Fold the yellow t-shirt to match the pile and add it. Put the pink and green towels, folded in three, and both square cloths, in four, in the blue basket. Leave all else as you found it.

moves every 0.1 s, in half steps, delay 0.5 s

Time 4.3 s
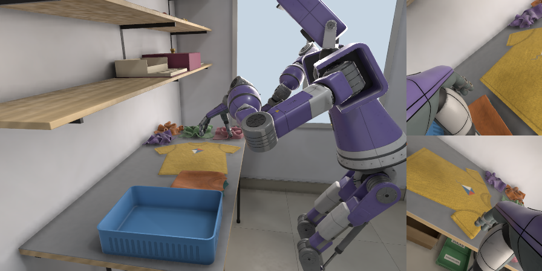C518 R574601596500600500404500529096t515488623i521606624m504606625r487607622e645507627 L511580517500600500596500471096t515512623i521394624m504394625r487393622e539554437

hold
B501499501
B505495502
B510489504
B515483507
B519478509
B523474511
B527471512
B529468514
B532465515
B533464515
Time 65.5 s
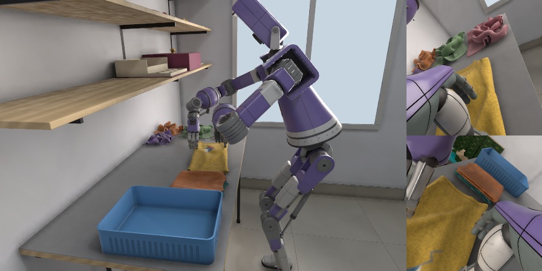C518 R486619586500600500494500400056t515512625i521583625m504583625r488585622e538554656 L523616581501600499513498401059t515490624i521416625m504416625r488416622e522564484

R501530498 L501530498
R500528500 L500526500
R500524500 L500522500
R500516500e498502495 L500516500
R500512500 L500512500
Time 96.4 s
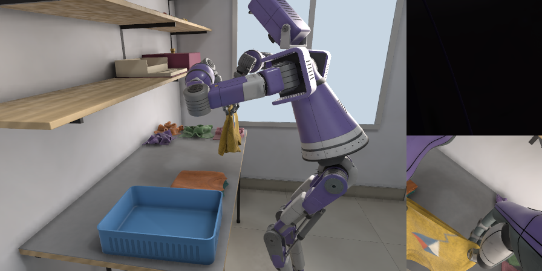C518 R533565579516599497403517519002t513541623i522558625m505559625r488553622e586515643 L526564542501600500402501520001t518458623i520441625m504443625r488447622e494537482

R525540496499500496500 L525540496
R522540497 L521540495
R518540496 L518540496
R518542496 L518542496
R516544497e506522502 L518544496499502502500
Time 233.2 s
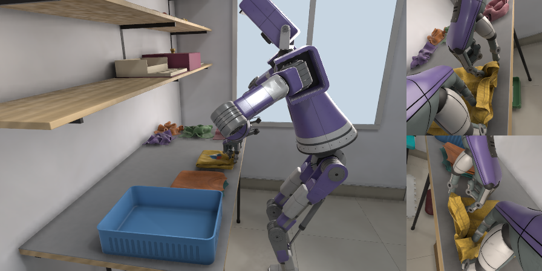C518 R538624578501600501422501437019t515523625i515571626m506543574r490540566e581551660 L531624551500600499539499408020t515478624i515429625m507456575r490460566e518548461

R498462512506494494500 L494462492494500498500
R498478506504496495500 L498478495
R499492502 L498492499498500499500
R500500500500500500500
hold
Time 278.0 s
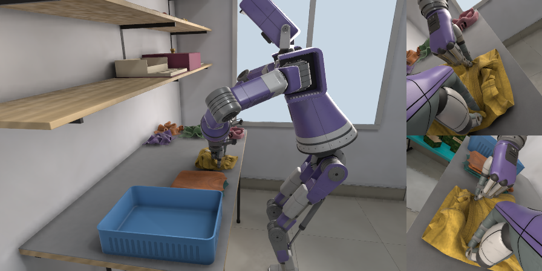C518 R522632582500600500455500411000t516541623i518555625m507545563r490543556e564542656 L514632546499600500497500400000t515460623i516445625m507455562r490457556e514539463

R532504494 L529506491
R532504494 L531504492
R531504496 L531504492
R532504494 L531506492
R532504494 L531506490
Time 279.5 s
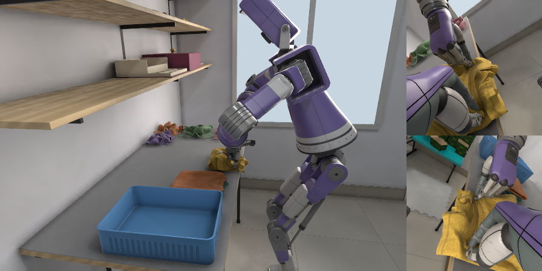C518 R542632577500600501454500411000t516541623i518555625m507545563r490543556e579550660 L535632542499600501496501400000t514460623i516445625m507455562r490457556e525550451

hold
hold
hold
hold
hold
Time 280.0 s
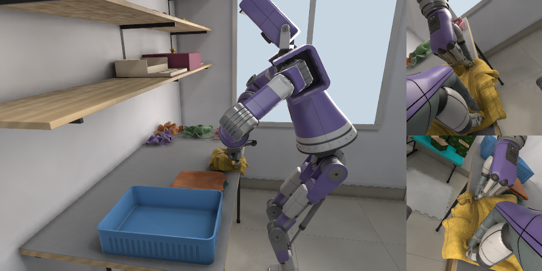C518 R543632577500600501454500411000t516541623i518555625m507545563r490543556e579550660 L535632542499600501496501400000t514460623i516445625m507455562r490457556e525550451

hold
hold
hold
hold
hold
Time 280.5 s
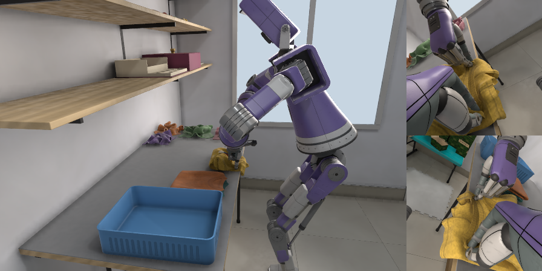C518 R543632577500600501454500411000t516541623i518555625m507545563r490543556e579550660 L535632542499600501496501400000t514460623i516445625m507455562r490457556e525550451

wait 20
R495504502 L501506496
R488504504 L499506497497498497500
R483504507500500500500
R481506506 L496508499
R481506506500500500500
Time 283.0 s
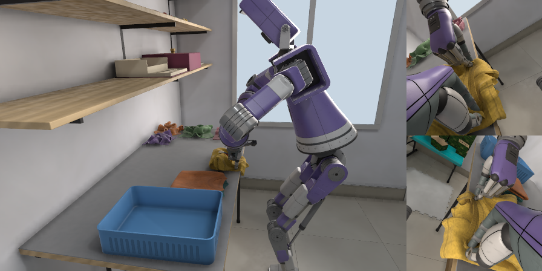C518 R543632577500600501454500411000t516541623i518555625m507545563r490543556e579550660 L535632542499600501496501400000t514460623i516445625m507455562r490457556e525550451

R480502508 L497506497
R487494506500500500500 L497498497498500499500
R497484503e494484504 L499486497e492486499
R504474501e499480508 L501476498
R508470501e506484508 L503472497
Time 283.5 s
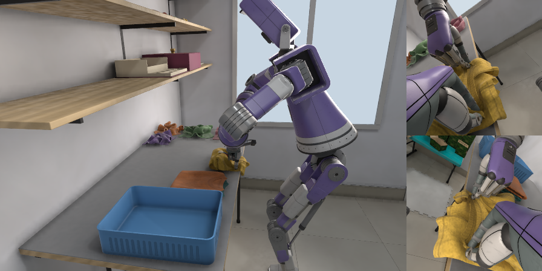C518 R540632578500600500455500411000t516541623i518555624m507545563r490543556e576549660 L535632542501600500497500400000t514460623i516445625m507455562r490457556e524550452

R508474501e508488507 L505474498
R509484499e509492505 L505482498
R515492499e511498504 L510490497
R522500497e514504503 L515500495
R529504496e516508504 L522504493
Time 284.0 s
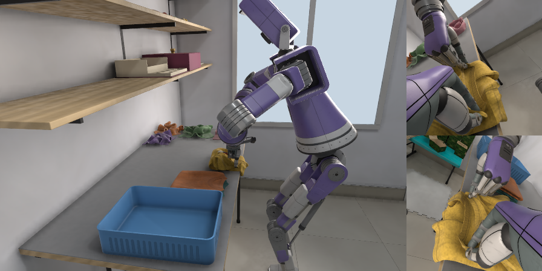C518 R539628578500600500455500411000t516541623i518555625m507545563r490543556e575546660 L534628542501600499497499400000t514460623i516445625m507455562r490457556e523548452

R534504495e520508503 L526504492
R536506494e522510504 L529506491
R536506496 L527504490
R531506496 L524506492
R524504498 L517504493
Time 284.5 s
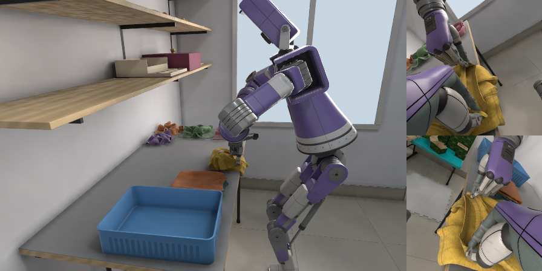C518 R544625577500600500455500411000t516541623i518555625m507545563r490543556e579545662 L538625541501600499497499400000t514460623i516445625m507455562r490457556e525547450

R513502498 L510502495
hold
L501502498
hold
hold
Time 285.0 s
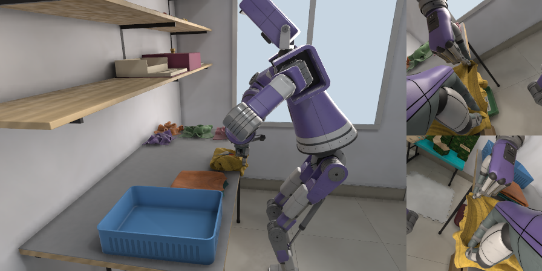C518 R552626576500600500455500411000t516541623i518555625m507545563r490543556e584547663 L545626539501600499497499400000t514460623i516445625m507455562r490457556e528550447

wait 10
R501512503 L500510500
R503520503 L501520498
R503524503 L501522498
R501524503 L499522497
R501522503 L499522497501500503500
R501520503 L501522498t502487496
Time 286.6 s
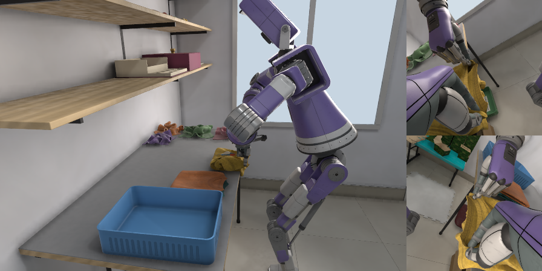C518 R552626576500600500455500411000t516541623i518555625m507545563r490543556e584548662 L545626539501600499497499400000t514460623i516445625m507455562r490457556e528550447

R503514503t500509497i500490496m500499503r500500502 L501514498t502492497i502510496m500500502r500501502
R501508503t499500500i499498499m500498507r500499505 Lt501501500i500501499m500502506r500502506
Rt499489501i498508501m500499506r500500507 Lt501511501i499493500m500503508r500501507
Rt500488501i499508500r500499506 Lt501512502i498492501m499501508r500501506
R500500500501498498500t500489501i498508501m500500502r500499505 Li499492501r500501505
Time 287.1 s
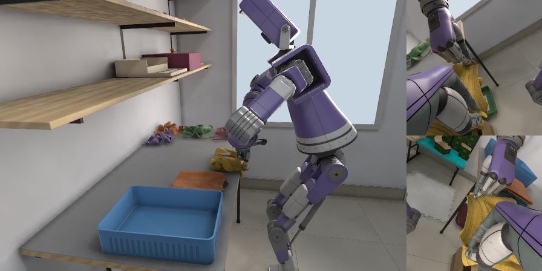C518 R553632576500600500455500411000t516541623i518555625m507545563r490543556e584550661 L545632539500600500497500400000t514460623i516444625m507455562r490457556e530554448

Rt500496500i499503500m500500502r500498503 Lt500504501i499497501m499499503
R500500500500500500500t500499500 Lt500501500i500499500m500500502
Rt500498500i500502500m499500502 Lt500501500i500498500
Rt500495500i500505500m499500502 Lt500505500i500495500
Rm500500502
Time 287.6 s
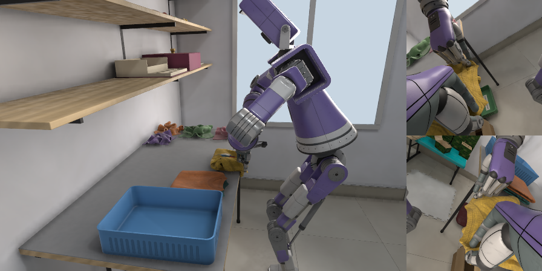C518 R553633577500600500455500411007t515531624i516562625m507544569r490542564e584551661 L545633538500600500497500400007t515469624i515437625m506457571r490459564e530554448

Rm500500502
Rm500500502 Lt500501500
hold
R500496500t500497500i500503500 L500498500t500501500i500498500
R502480501 L501480498t500502500i500497500
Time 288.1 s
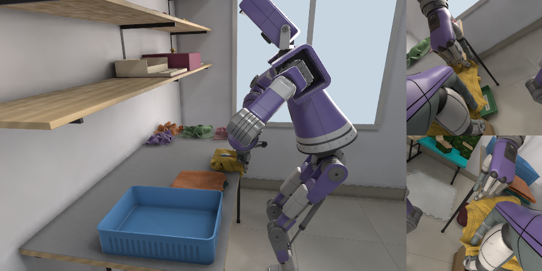C518 R553633577500600500455500411014t515526624i515567625m506544572r490540566e584551661 L545633538500600500497500400014t515474624i515433626m506457574r490460566e530554448

R504462501i500503500 L502460494i500498500
R506452502t500497500i499503500 L503452492t500504500i499496500
R505450504i500503500 L502452494t501502500i500499500
R505452504t501495500i500504500 L502452494t501505500i500495500
R506456502t500496500 L504456495t500504500
R504472501 L501472496
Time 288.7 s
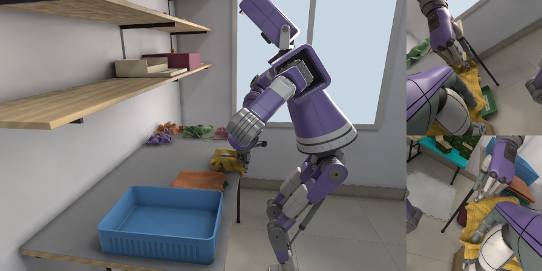C518 R553630577501600500455500411020t515522624i515571625m506544574r490540566e585548662 L545630538500600500497500400019t515477624i515429626m506457574r490460566e530552446

Le494490500
hold
hold
hold
R500500500 B491499500
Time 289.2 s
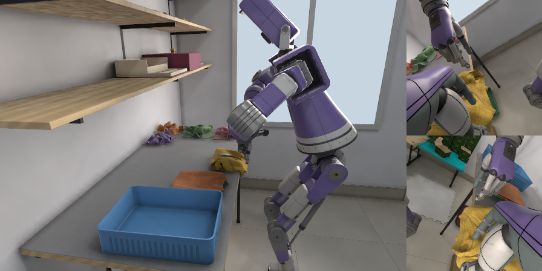C518 R555618577500600500455500411028t515517624i515576625m506544574r490540566e588542665 L546618537500600500497500400027t515482624i515424626m506457574r490460566e530546443

B476497500
L506498500 B460495499
B450494499
B446494499
B450494499
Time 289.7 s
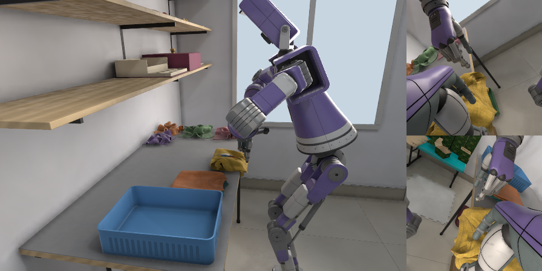C518 R555617577501600500455500411028t515517624i515576625m506544574r490540566e589543665 L546617537500600500497500400028t515483624i515423626m506457574r490460566e531545443

B460495499
B474497499
hold
hold
hold
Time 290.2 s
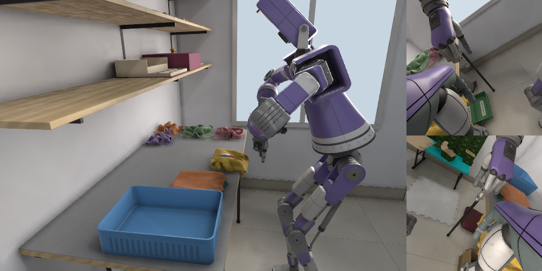C518 R579617576500600500455500411028t515517624i515576625m506544574r490540566e614543663 L570617535500600500497500400028t515483624i515423626m506457574r490460566e555545442

hold
hold
hold
hold
R492506504492508510500t500499500i500501500 L492506497511492504500
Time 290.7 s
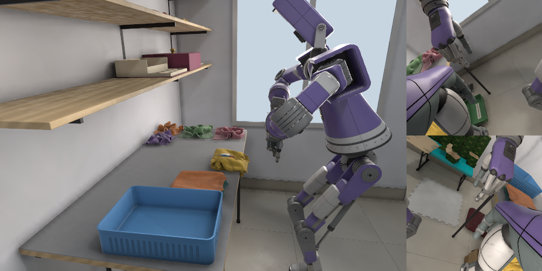C518 R587617575501600500455500411028t515517624i515576625m506544574r490540566e621543662 L578617534500600500497500400028t515483624i515423626m506457574r490460566e561545441

R491512507485516518500t500498500i500503500 L487512493522482510500t500502500i500499500
R493514508482518521500 L488516487526480511500t500503500i500497500
R491516507483518524500t500498500 L488516487528480512500t500502500i500499500
R489516507483518524500t500497500i500502500 L484516490527480514500t500503500i500497500
R489516507481518523500i500502500 L484516490525478513500t500502500
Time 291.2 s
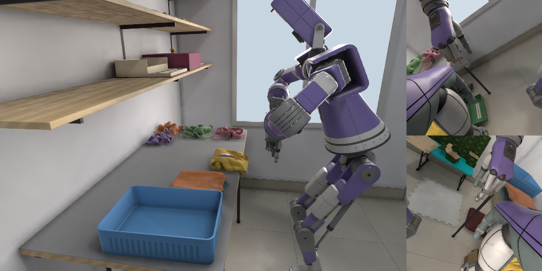C518 R587617575500600499454499411028t515517624i515576625m506544574r490540566e623543663 L578617534499600501497501400028t515483624i515423626m506457574r490460566e563546439

R491516507481518523500t500497500i500503500 L486516491525480513500t500503500i500497500
R491516507483518524500i500502500 L486516491525480513500
R492516506484518522500t501497500i500503500 L488516492526482511500t500503500i500497500e575530486
R492514506484516520500t501500500i499500500 L490514492524482511500t500501500i500500499e577534493
R492516506487516519500t500497500i500503500 L490516492521482512500t500503500i500497500e577536498
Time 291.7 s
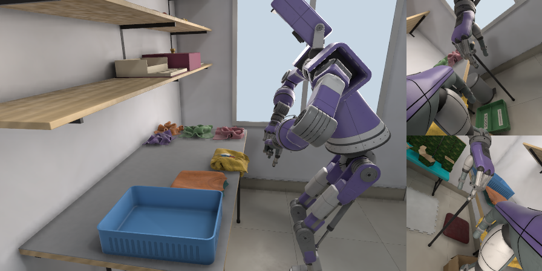C518 R583621576479597485443475422033t515514624i515580625m506544574r490540566e637547662 L574621533487596523514525404032t515486624i515420626m506457574r490460566e581551429

R494516506487516519500t500498500i500502500 L489516490521482512500e567532503
R492512506484516520500 L488514492522484510500e546524508
R490512505484516520500t500498500i500502500 L489516494522482510500t500502500i500498500e521522512
R488516504484516522500t500498500i500502500 L487516493526480511500t500503500i500497500e510524514
R490518503481518523500t500497500i500503500 L487516493527480514500
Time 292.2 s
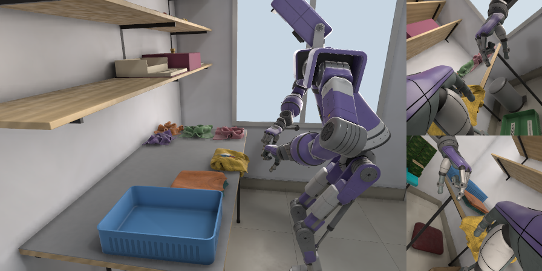C518 R580625578458588476438453437037t515511624i515583625m506544574r490540566e652556656 L570625531472587540526547416037t515489624i515418625m506457574r490460566e601560426

R490516503481518523500 L487516493527480514500t500503500i500497500
R490518505483518524500t500497500i500502500 L487518493528480512500
R490518505484518522500i500502500 L487518493526480511500t500503500i500497500
R488518504482518521500t499497500i500502500 L487518495526480511500
R488520504481518523500i500502500 L487520495526480511500t500503500i500497500
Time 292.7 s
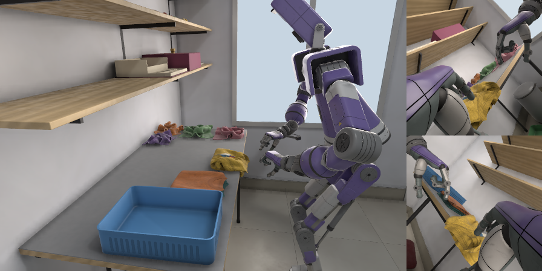C518 R577629579439574472440434454042t515508624i515586625m506544574r490540566e654564651 L566629529456574551533566433043t515493625i515413626m506457574r490460566e607566429

R488518504483520524500t500497500i500503500 L485518495525480513500
R490516505484518520500t500498500i500502500 L487516493524480511500
R493512502492510512500 L493512495514486507500
R497504501497504503500
L498500499500500500500
